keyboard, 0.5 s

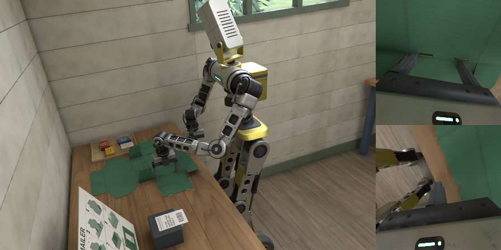R -44 857 1368, 4 99 -15, -99 2 -16, 0. L -203 877 1198, 0 100 1, 95 0 30, 98. Base. Camera 892, -5 45 89, 99 10 0

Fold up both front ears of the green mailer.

R> a4 r18 w42 k4 e19 l4 L> d13 s41 e3 x1
